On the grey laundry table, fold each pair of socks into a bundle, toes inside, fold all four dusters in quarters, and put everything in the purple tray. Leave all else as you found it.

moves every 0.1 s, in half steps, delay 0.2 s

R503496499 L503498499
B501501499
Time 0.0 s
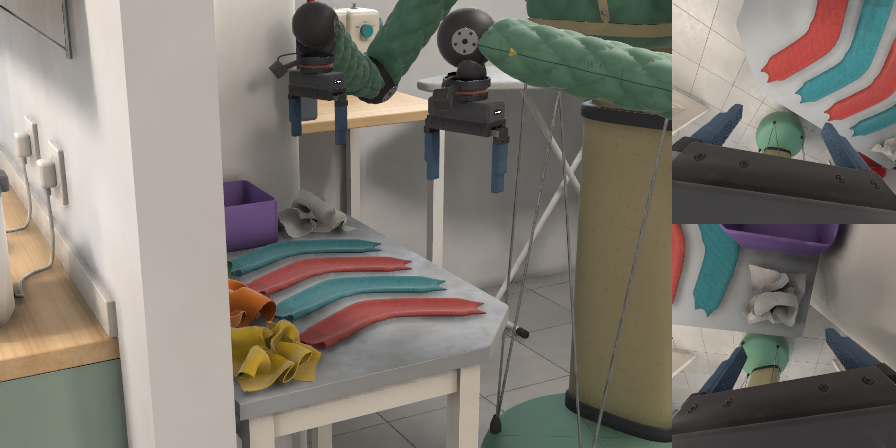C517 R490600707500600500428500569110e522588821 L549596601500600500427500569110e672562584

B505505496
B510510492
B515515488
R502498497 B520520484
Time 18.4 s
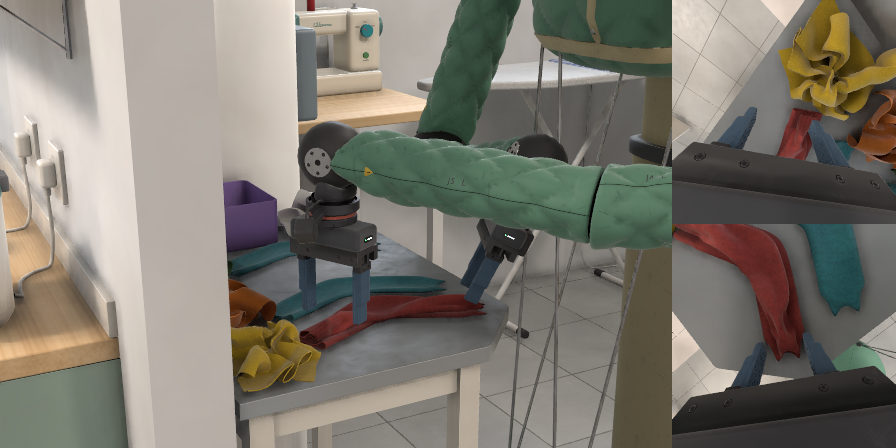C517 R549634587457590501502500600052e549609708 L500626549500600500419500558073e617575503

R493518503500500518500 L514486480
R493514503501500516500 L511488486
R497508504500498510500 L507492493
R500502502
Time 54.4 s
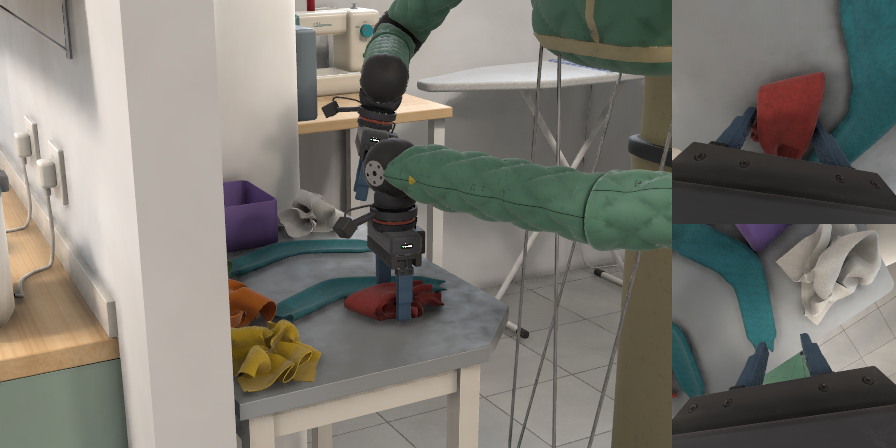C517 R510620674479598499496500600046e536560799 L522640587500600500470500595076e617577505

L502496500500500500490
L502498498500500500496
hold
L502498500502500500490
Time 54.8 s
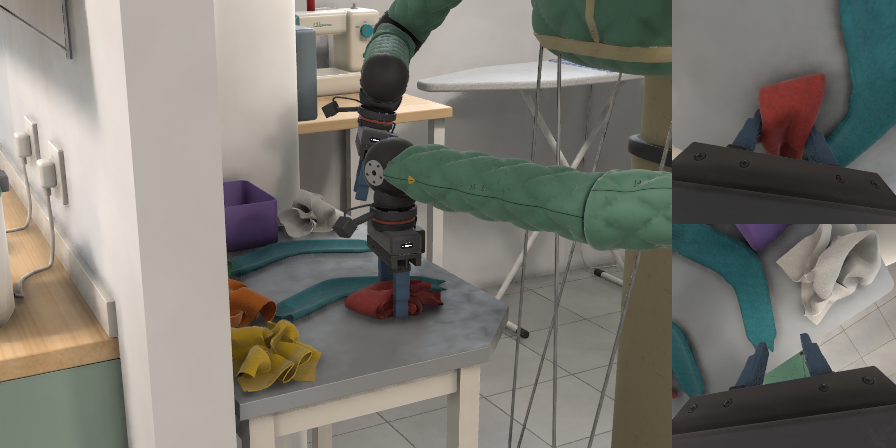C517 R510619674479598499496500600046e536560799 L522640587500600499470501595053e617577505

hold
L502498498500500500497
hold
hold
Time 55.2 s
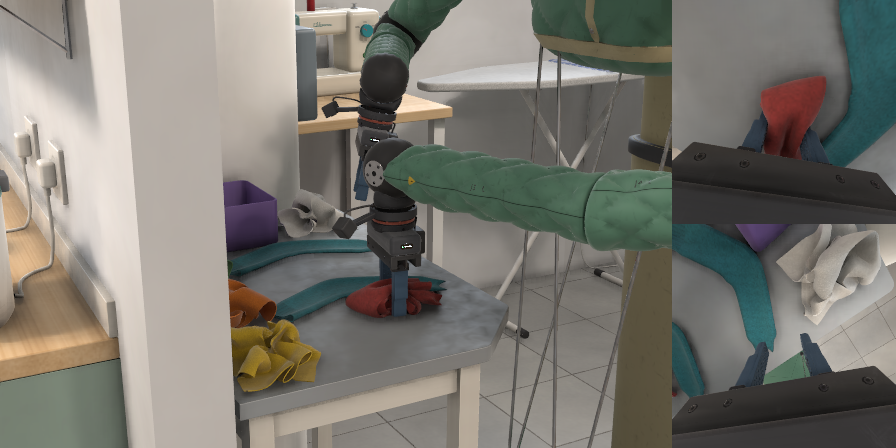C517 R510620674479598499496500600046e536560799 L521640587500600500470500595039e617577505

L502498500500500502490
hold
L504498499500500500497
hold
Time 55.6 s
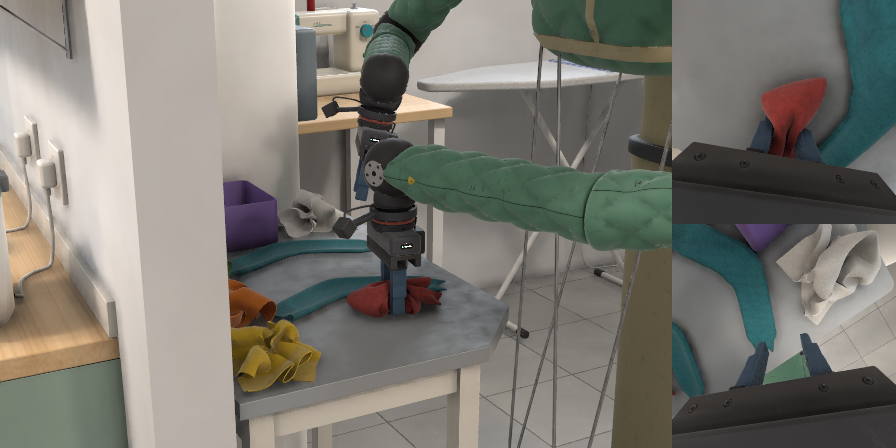C517 R510620674479598499496500600046e536560799 L521640587500600500470500595026e617577505

hold
L502498500500500500490
Le490496498
L502498500500500500496
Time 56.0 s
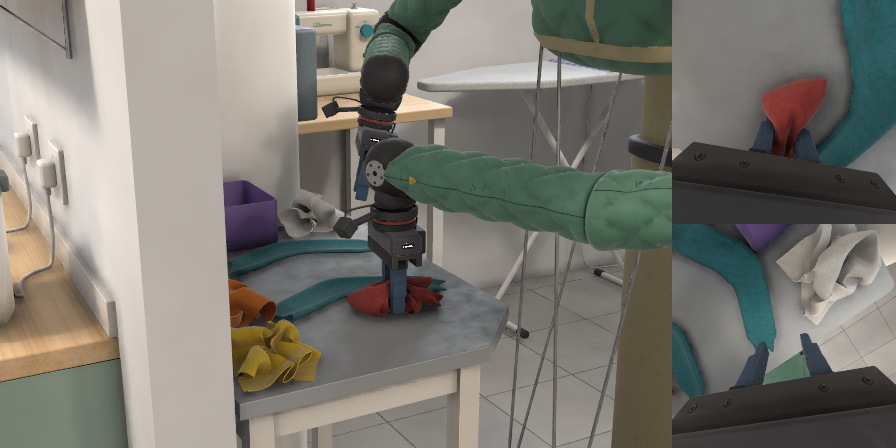C517 R510620674479598499496500600046e536560799 L522640587500600500470500595023e617577505

hold
L502498498
L502498498500500500493
L502498498500500500493
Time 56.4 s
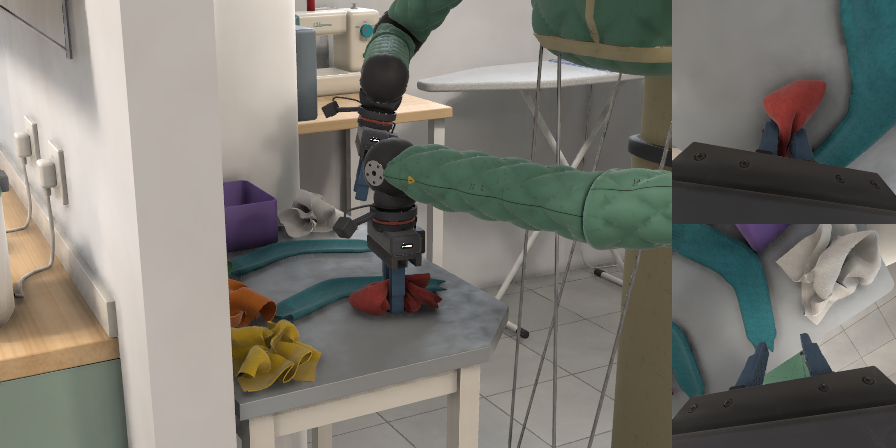C517 R510620674479598499496500600046e536560799 L522640587500600500470500595014e616576505

L502498500500500500494
L502498500500500502494
L502498500500500502494
L502498498
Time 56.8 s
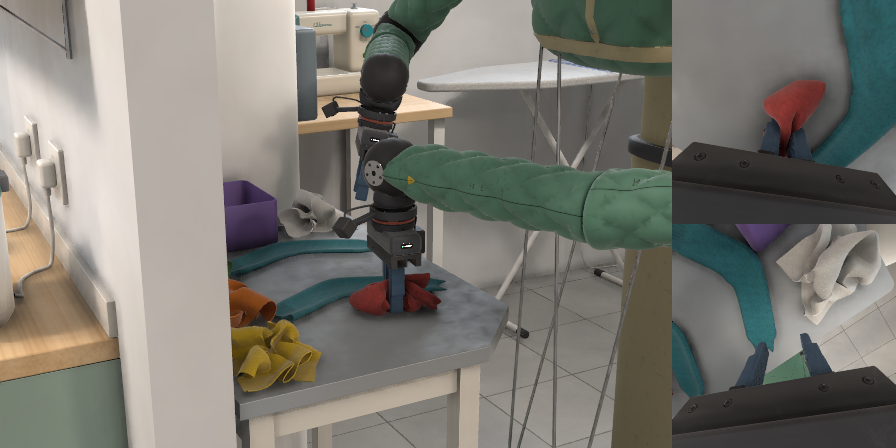C517 R510619674479598499496500600046e536560799 L521640587500600500470501595011e616576505

hold
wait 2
L500480502500502502500
L497460504499504504500
L495444505499504504500
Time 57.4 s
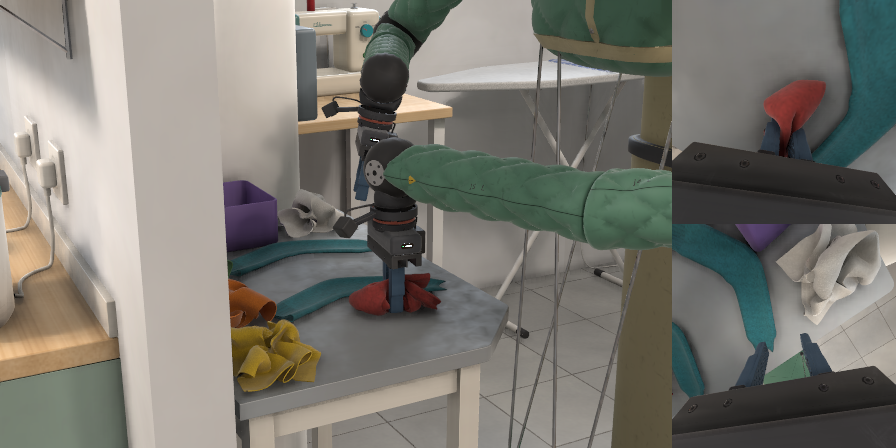C517 R510620674479598499496500600046e536560799 L522640587500600499470501595011e616576505

L493438507499504504500
L492436509499504504500
L494440509499504504500
L495448505499504504500
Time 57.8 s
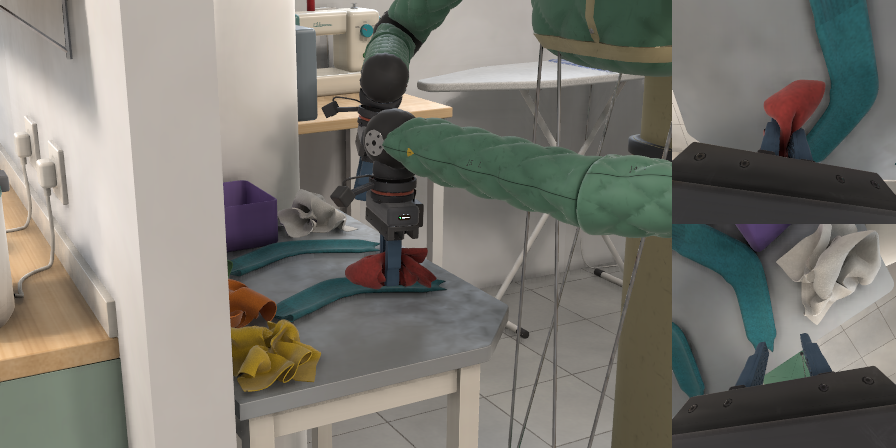C517 R510620674479598499496500600046e536560799 L520628589496600499473500596011e614574503

L495458503499504504500e481486494
L500476502499502504500e487490495
hold
hold
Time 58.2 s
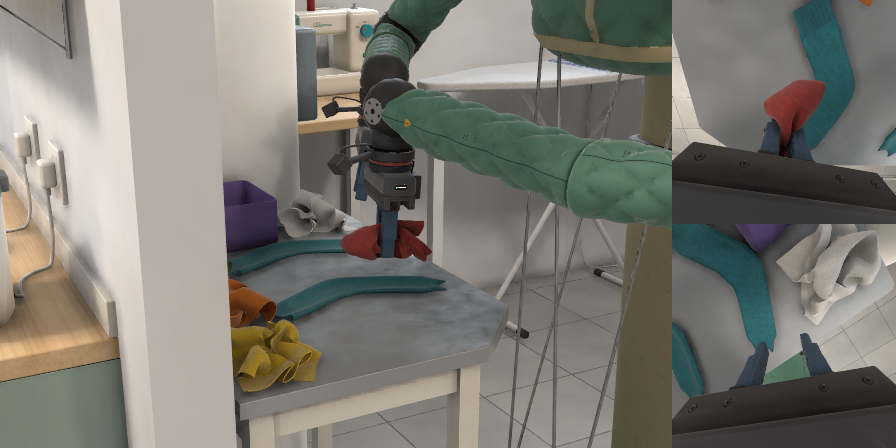C517 R510619674479598499496500600046e536560799 L518618590494600498475500597011e611572502

hold
R504498501500500502500 L481490514504500503500
R506498501 L459480532505500505500
R505498503499500504500 L443470548505500507500
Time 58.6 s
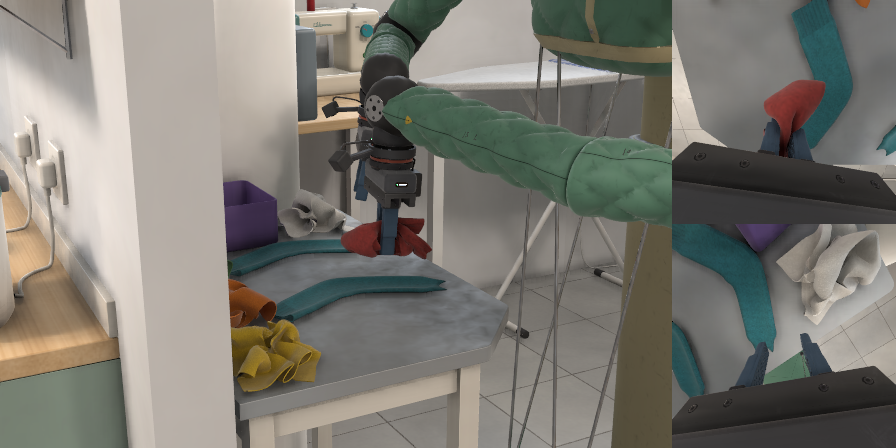C517 R510619674479598499496500600046e536560799 L518618590493600498475500597011e611571502

R505500503 L434466554504500509500
R507500504501500504500 L427464557506500509500
R510498502501500504500 L422464562507500507500e423502550
R510498502499500504500 L421466566507500507500e418500553
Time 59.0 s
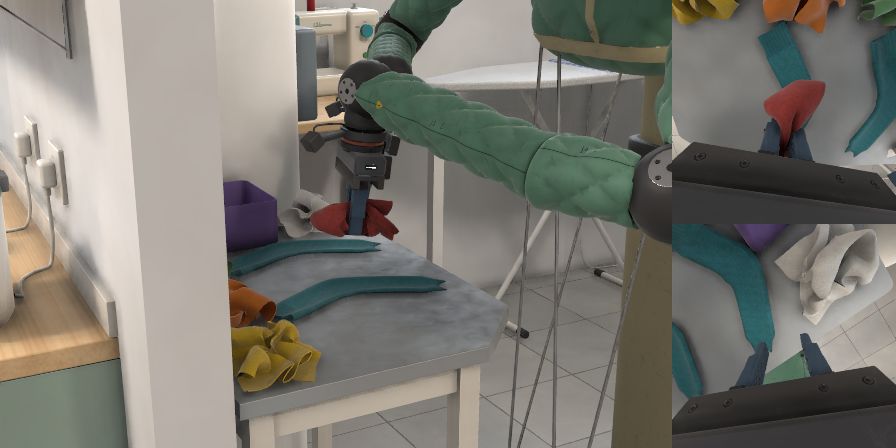C517 R511620675477597499496500600046e537559800 L504612601488599502475495597011e600574509

R509498504499500504500 L421468570506500509500e421500559
R509500506 L427476569506500509500e430504561
R509500504501500504500 L431480570507500507500e436502563
R507500504 L436490573507498506500e437504567
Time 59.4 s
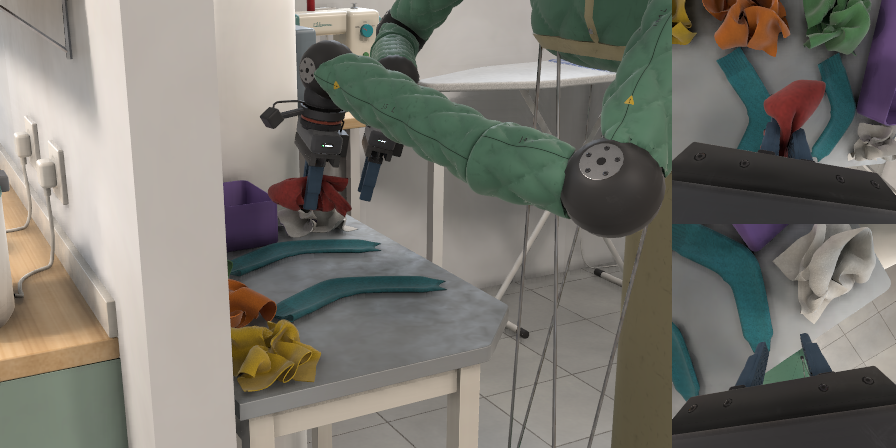C517 R512620676474597499496500600046e538559801 L487606615482598506475489596011e584574520

R508498502499500504500 L437494577505496503500
R507498504499500504500 L439498579505496503500
R507498504499500504500 L436498585506494501500
R506498501499500504500 L436498585506494501500
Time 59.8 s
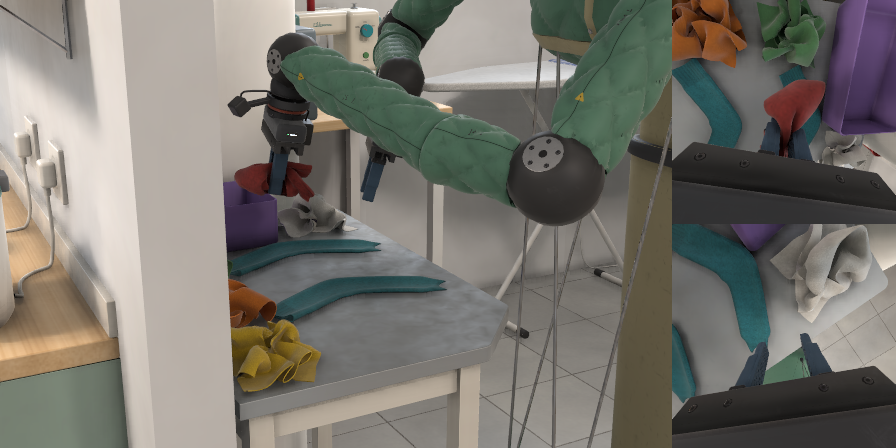C517 R513621677472596499496500600046e539559802 L472605632480598510473485595011e570575534

R506498499499500504500 L437498589506494501500e439490590
L440498586505494503500e444486587
L442498584505494503500e448484587
L447498579506494501500
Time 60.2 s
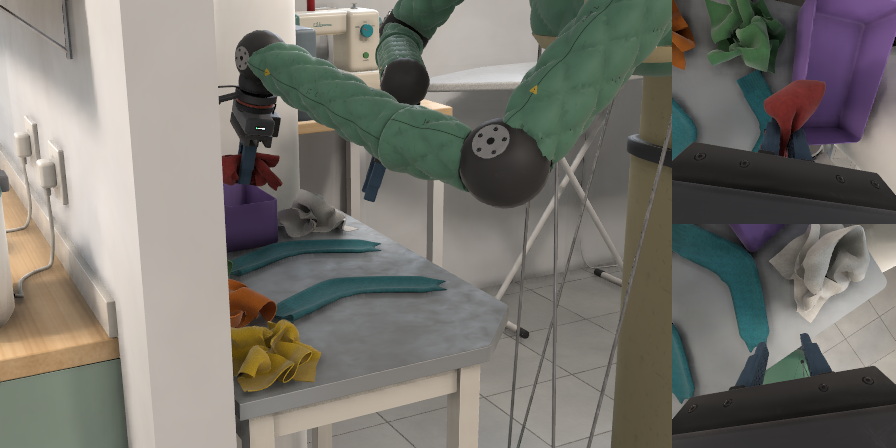C517 R514621677469595498496501600046e540558803 L458605651480597512469482593011e558575553

L453498570506494501500
L463500562506494501500
L470502555506494501500
L478514547506494499500
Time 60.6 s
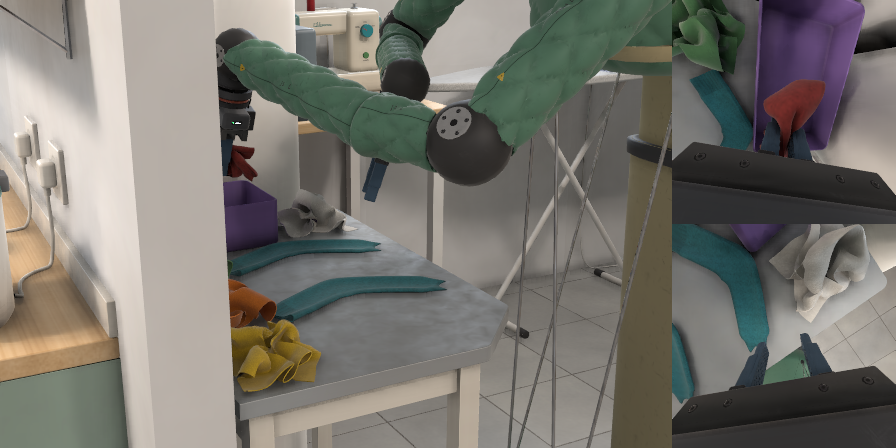C517 R514621677469595498496500600046e540559803 L446605667479597515465478591011e549572570

L481528541507494497500
L487548536505494497500e490498551
L489560533505494497500
L491564523505494497500
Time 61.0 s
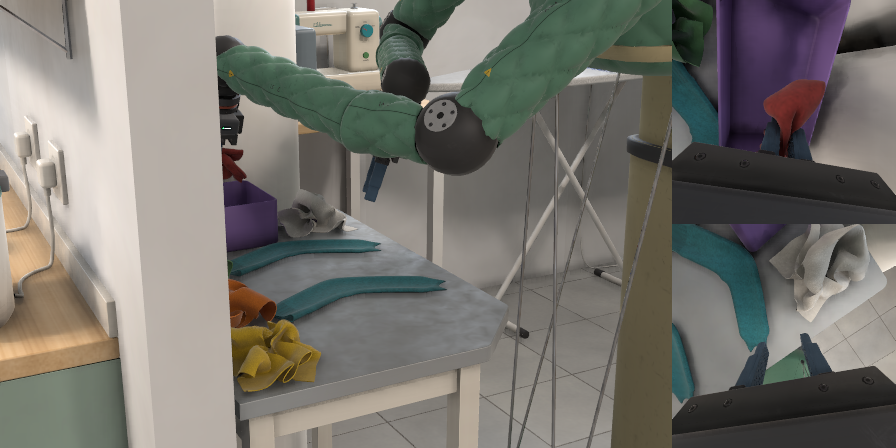C517 R514621677469595498496500600046e540559802 L441611677480596518461476589011e545571582

L494562519505496497500
L502558513503498496500
L508554512503500496500
L509546508503500496500
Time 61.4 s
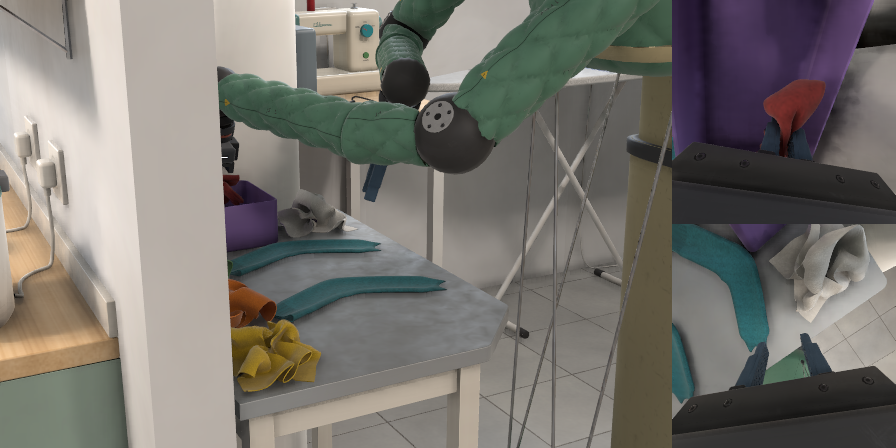C517 R514621677469595498496501600046e540559802 L439625683483597520458475587011e546573590

L509536506
L505518503502500498500
L504504501
hold
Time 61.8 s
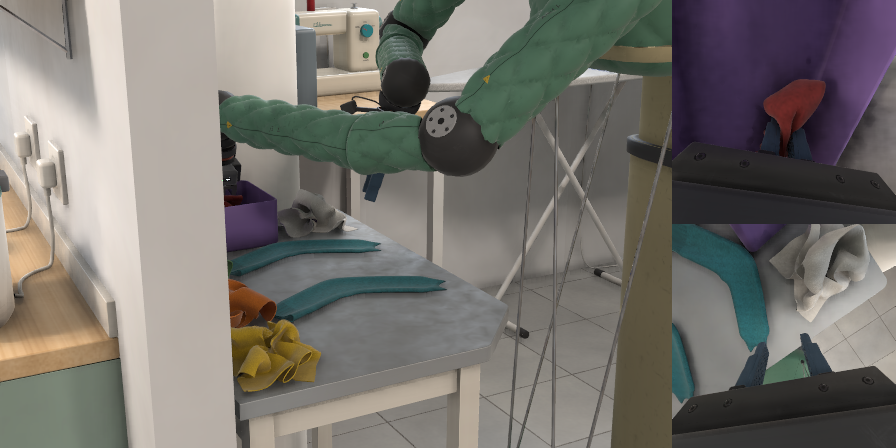C517 R514621677469595498496501600046e540559802 L440635685485597521458475587011e548575594

hold
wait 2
L502492498
hold
hold
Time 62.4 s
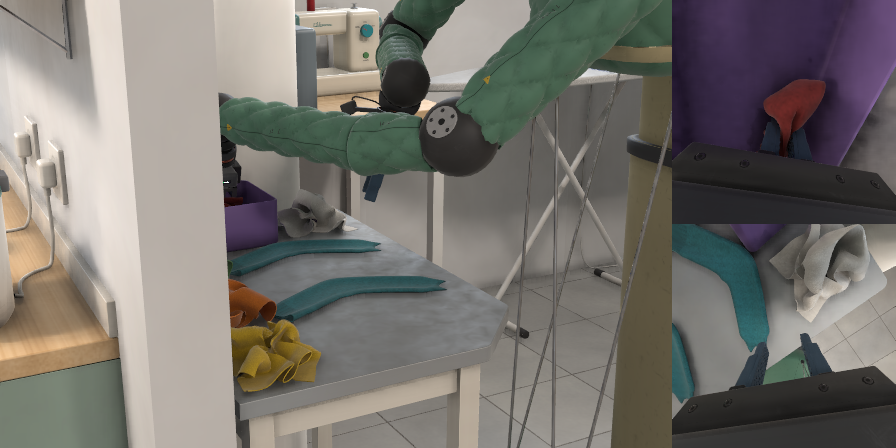C517 R514621677469595498496501600046e540559802 L440635684486597521458474587011e548575595

hold
L511498504502498500500e494494507
L519498508502498498500
L523498509
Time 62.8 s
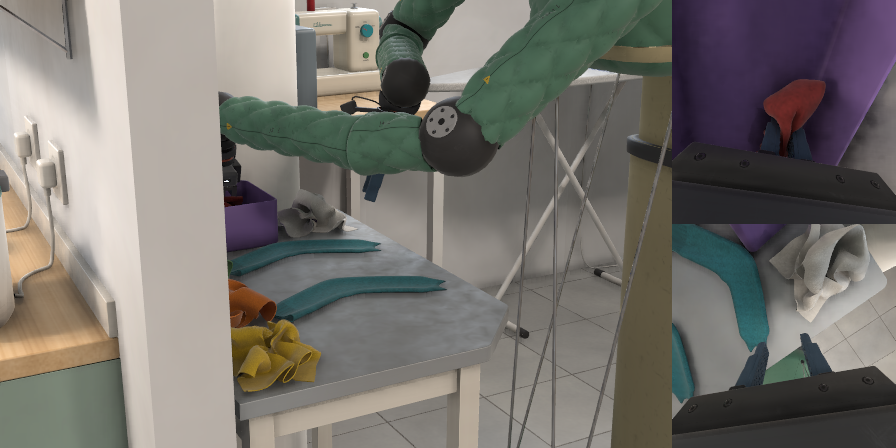C517 R514621677469595498496501600046e540559802 L440635685486597521457474587011e548575595

L527498509500500498500
L525500509500500498500
L525504509502500498500
L524506511502500498500
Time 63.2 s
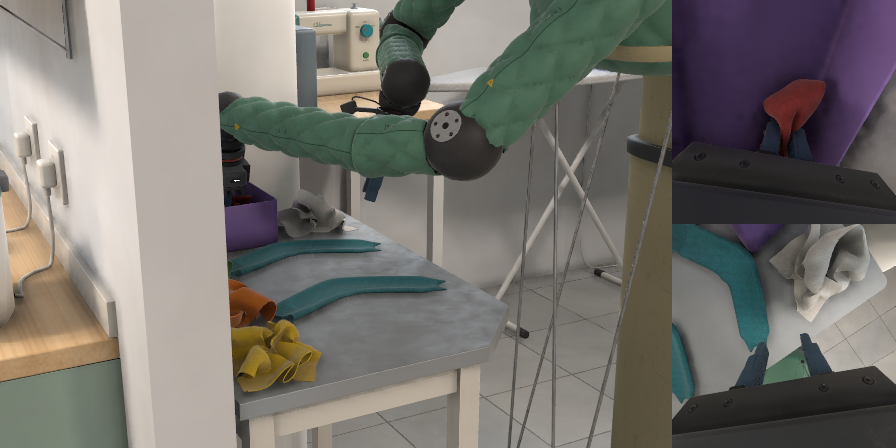C517 R514621677469595498496501600046e540559802 L445635687487597522457475587011e549576594

L522506511
L517502508
L514502503500500498510
L508500502500500498507
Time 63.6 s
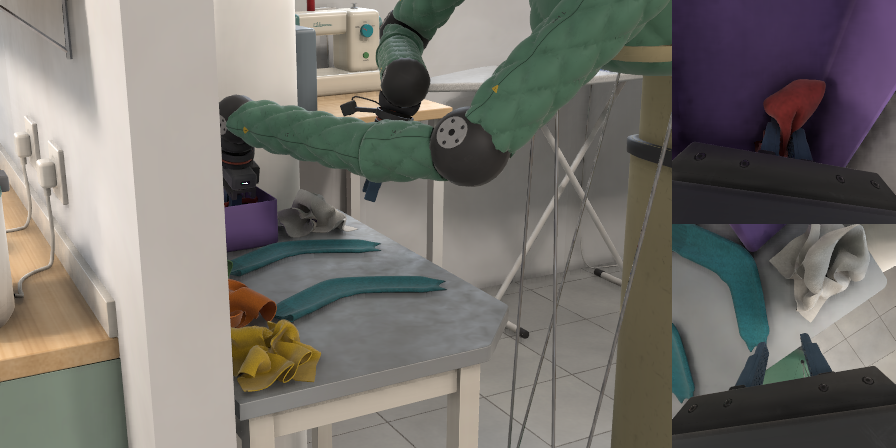C517 R514621677469595498496501600046e540559802 L449637689488597523457474587011e552579594

hold
hold
hold
hold
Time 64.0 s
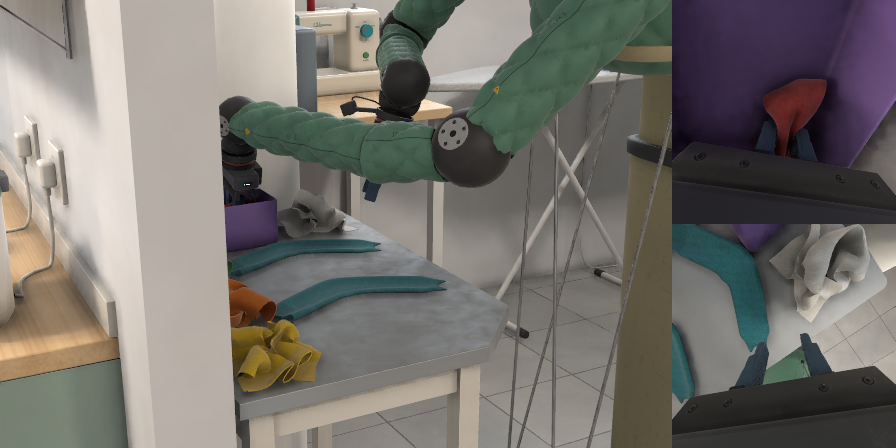C517 R514621677469595498496501600046e540559802 L450638689489597523457475587018e552579594

L504496499500500502518
hold
hold
hold
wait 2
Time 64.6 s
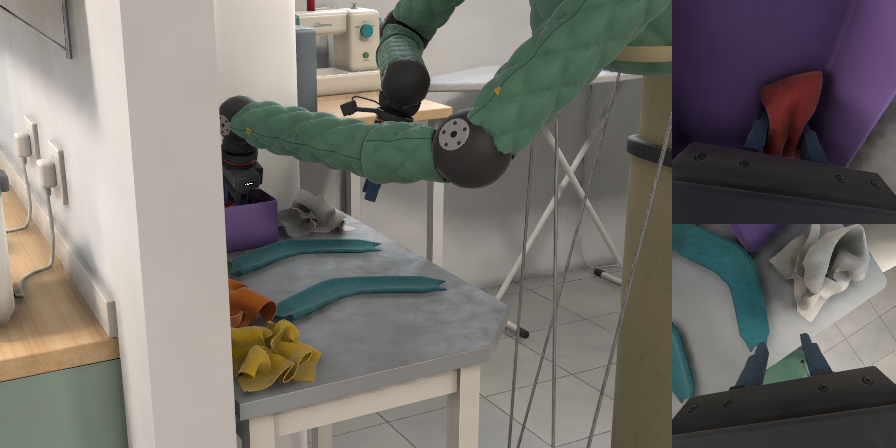C517 R514621677469595498496501600046e540559802 L450637689488597522457475587036e553579594

L501476494
L502454488502500500503
L503436484
L506430483500500500504e481482482
L504430480
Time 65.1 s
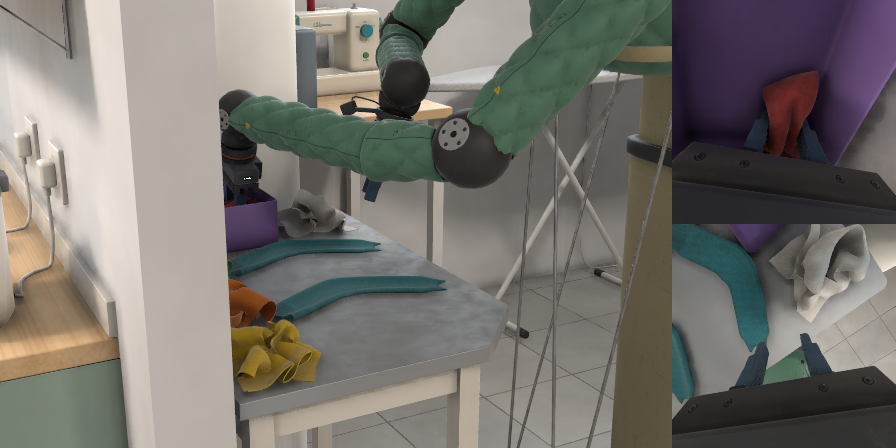C517 R514621677469595498496501600046e540559802 L450633688488597523457474586036e552579592

L503438476
L500446467498496498500
L497454456495490497504
L495460446493488494500
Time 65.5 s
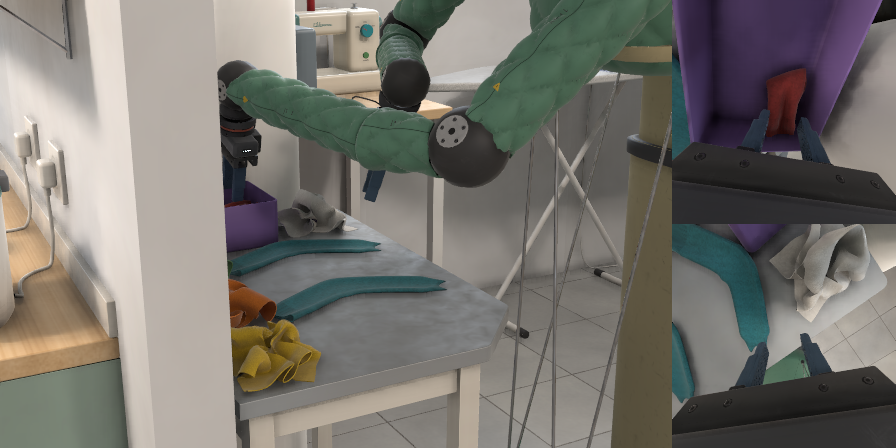C517 R514621677469595498496501600046e540559802 L450619684488597523457474586040e550577586

L492464441493488494500
L492468449493488496500
L494474458493488496500
L499486475
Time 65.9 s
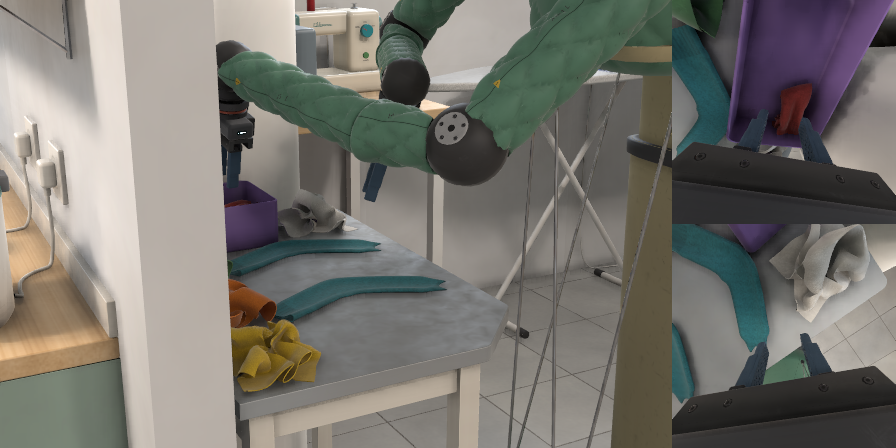C517 R514621677469595498496501600046e540559802 L449611674490598518449479584044e549575581

L502494490498498500503
hold
hold
hold
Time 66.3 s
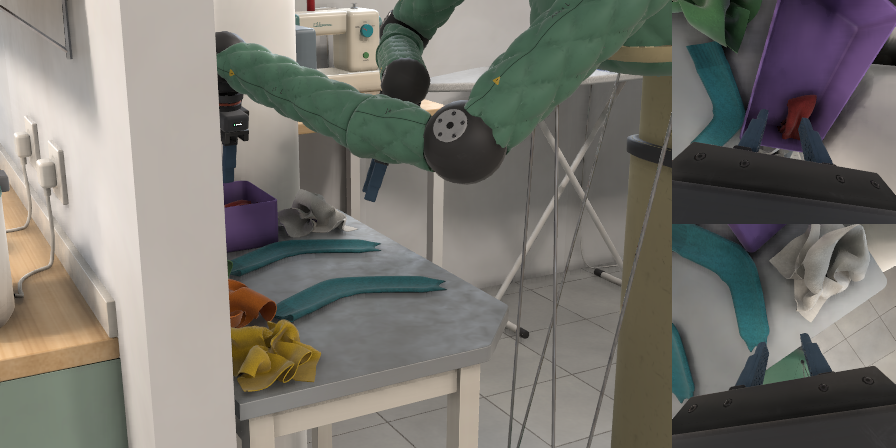C517 R514621677469595498496501600046e540559803 L448608668490599514445483582044e548573579

hold
R502500492501502496500 L511500478499492496500
R499502485502504492500 L521502457496486491500e503500484
R498502481502504492500 L529502439494484489500e508502471
R496502481500502492500 L532502431494484489500e513506468
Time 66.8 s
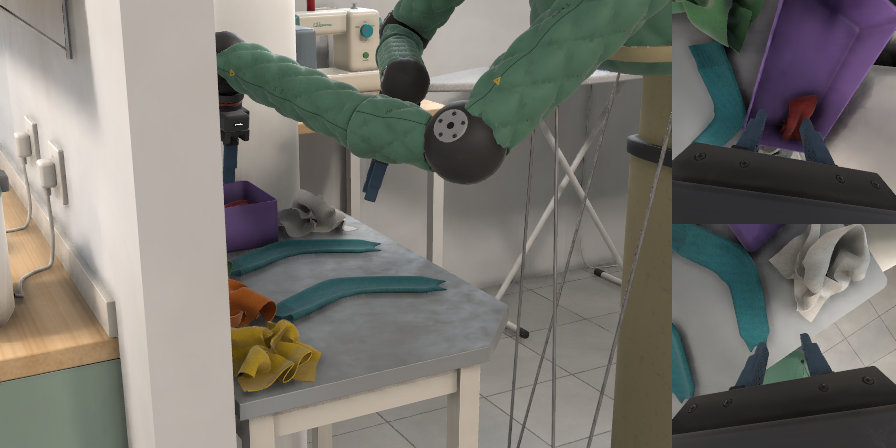C517 R514621677470595498496500600046e540559802 L448608666491599513443484580047e549574578

R494506478500502492500 L533506427494484489500e517510467
R495508476500504490500e485516474 L532506431494484489500e516508471
R494508478500504490500 L526506442494484489500
R492508478500504492500 L521512455496486489500
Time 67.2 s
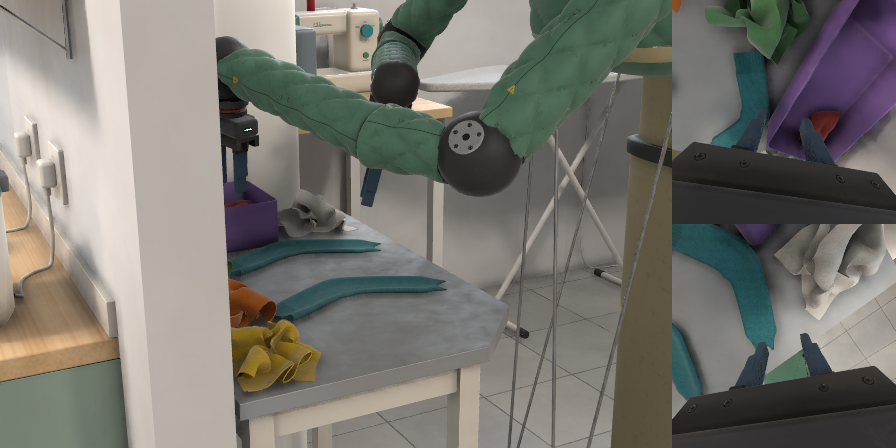C517 R512622673477597499499500600046e538564797 L454610652498600508432493573047e553576569

R488514477500502492500 L518528471498488491500
R484520476500500490500 L515546478501490494500
R485526474500500492500 L509564484505490497500
R485532474502500492500 L507576485505490497500
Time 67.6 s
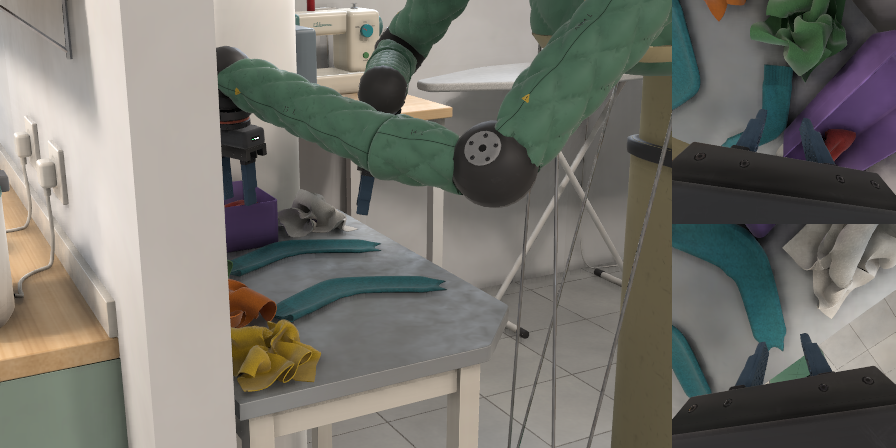C517 R510625668484599500501500600046e536568792 L459614642505600506425500566047e557579565

R488532479500500492500 L508576489505490497500e514516511
R491530486500500492500 L506564493505492497500
R495530493 L505552497
R500530498500500498500 L502538500502498500500
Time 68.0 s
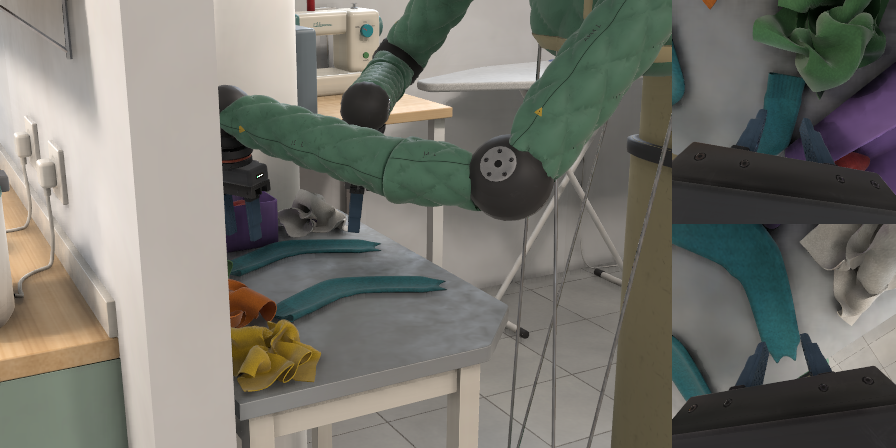C517 R506632663490600500501500600046e535573786 L460629639507599510420500560047e562583566

R504524501 L502524498
R504518501 L502514498
R502508498 L502504498500500500497
L502500498500500500508
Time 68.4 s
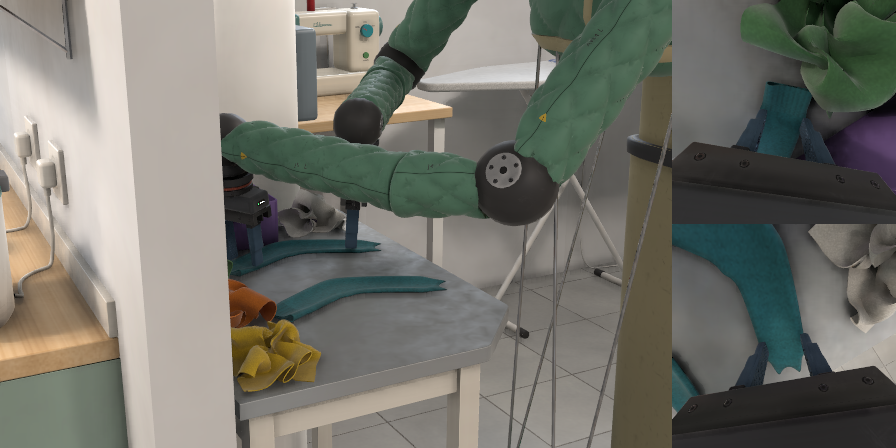C517 R506639662493600500501500600046e536575784 L460639639508599511419500558047e565585567

hold
R502498498500500500490 L502498498500500500490
hold
hold
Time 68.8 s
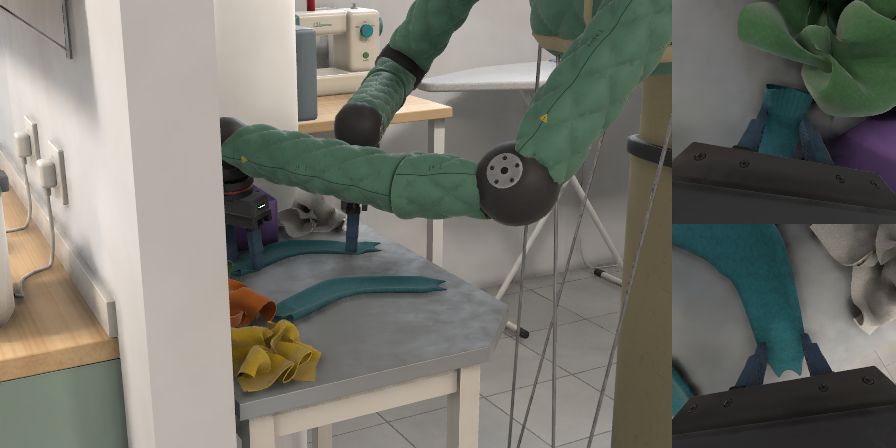C517 R506640662493600500501500600046e537575784 L460640639508599511419500558045e565586568

hold
R502498500500500500490 L502496500500500500490
R502498500500500500490 L502496500500500500490
hold
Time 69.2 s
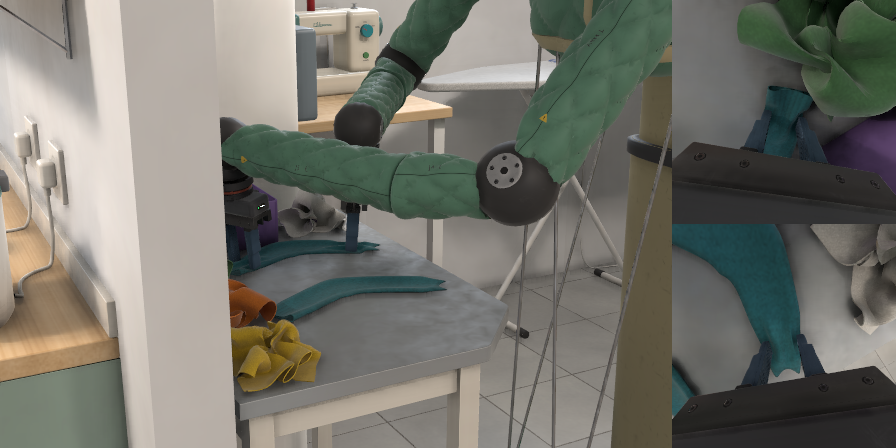C517 R506640662493600500501500600036e537575784 L460640639508599511419500558035e565586568

hold
R502498498500500500490 L504498499500500502490
R502498498500500500490 L504498499500500502490
R502498500500500502503 L502498498500500500503
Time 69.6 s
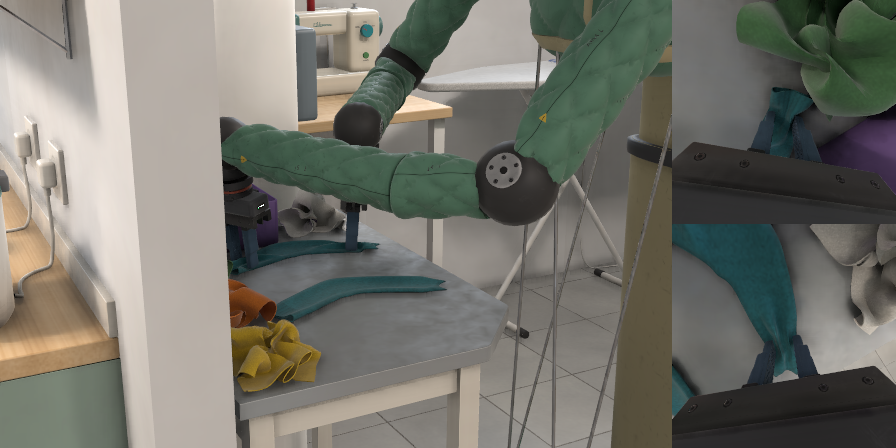C517 R506640662493600500501500600017e537575784 L460640639508599511419500558016e564586568

hold
hold
R502498498500500500491 L502496498500500500491
hold
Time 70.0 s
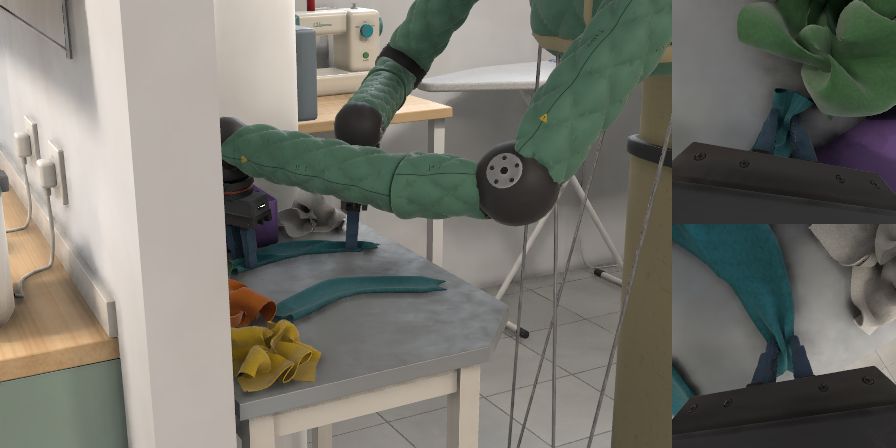C517 R506640662493600500501500600019e537575785 L460640639508599511419500558018e565586568

hold
hold
hold
hold
hold
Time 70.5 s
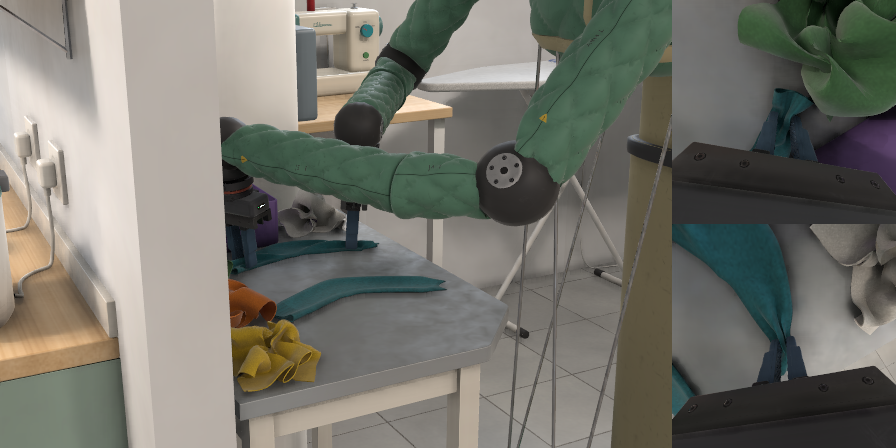C517 R506640662493600500501501600010e537575784 L460640639508599511419500558018e565586568

hold
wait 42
R502498498502500500495 L502498500500500500495
R502498498502500500495 L502498500500500500495
R502498500500500500495 L502498500500500500495
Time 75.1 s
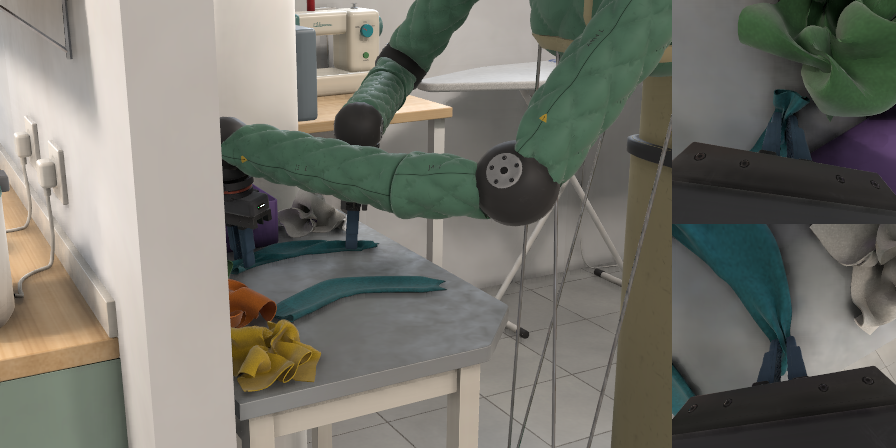C517 R506640662493600500501501600010e537575784 L460640639508599511419500558009e565586568

R502498500 L504498499
hold
L502498498
R502498498500500500490
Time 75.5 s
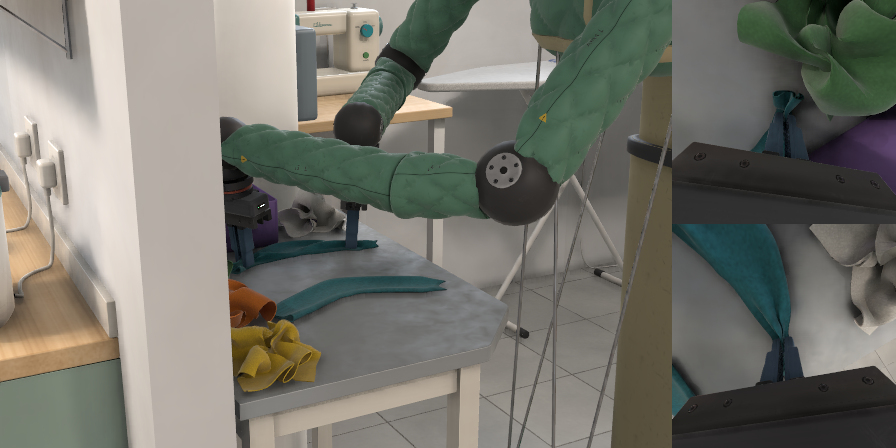C517 R506640662493600500501500600005e537575784 L460640639509599511419501558005e564586568

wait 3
R505480495 L505478495
R508460491 L506460491
R509446487 L507446487
R509442486 L511442486e491486482
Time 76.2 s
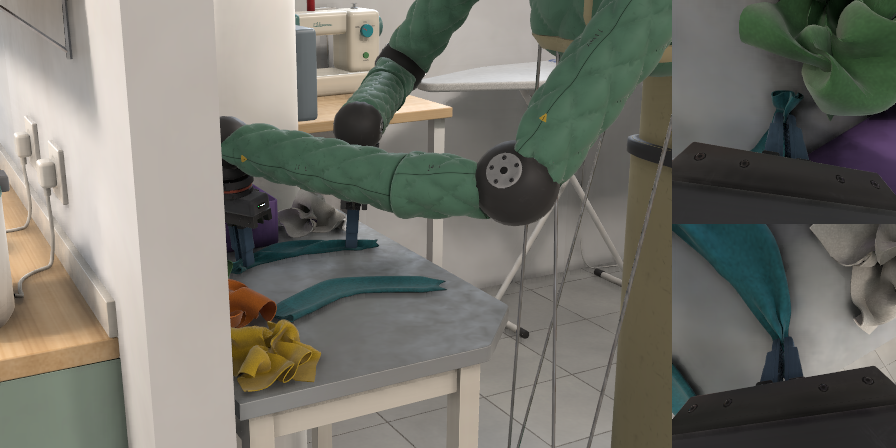C517 R506639662493600500501500600004e536575784 L460638639509599511419501558005e565586567

R512448482 L511446484
R513462478 L513460478
R519476467e486518469 L519476469
R525486456 L525486456
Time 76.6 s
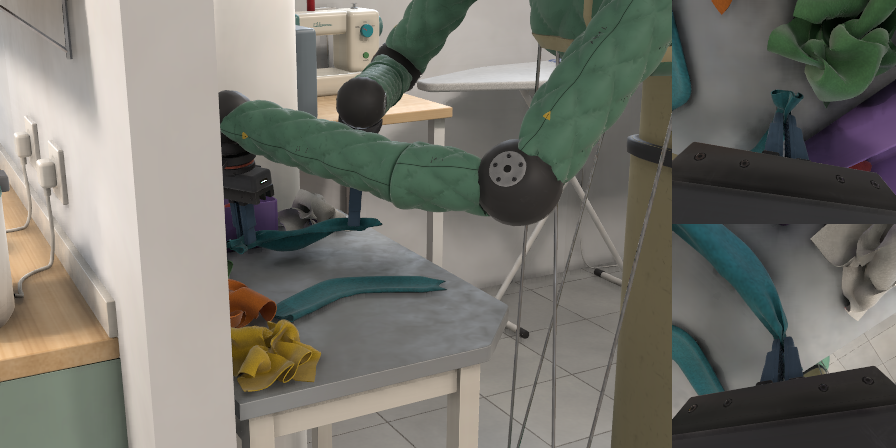C517 R507628659493600500501500600004e534575782 L462627636508599511419500558005e565584563

R532492441 L532492441
R539492428 L537492430
R542494423 L542494423
R542494423 L545494421e541500441
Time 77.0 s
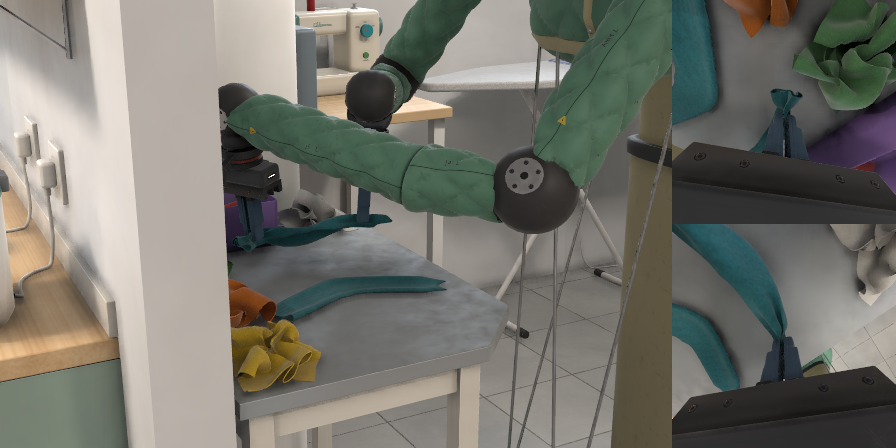C517 R512624650493600500501500600004e533581773 L467624627508599511419500558005e570585555

R541496429 L541496429e536496444
R537498436 L535498438
R532502443 L532502443
R528506451e501520447 L528506451
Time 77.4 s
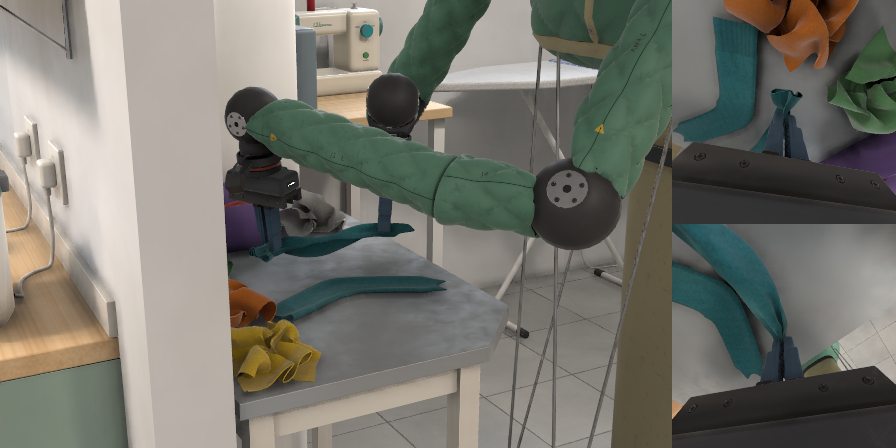C517 R520624634493600500501500600004e534591757 L475623610508599511419500558005e579586542

R524514460 L524512460
R521518468 L521518468
R515520478 L515520478
R509522487 L509520487
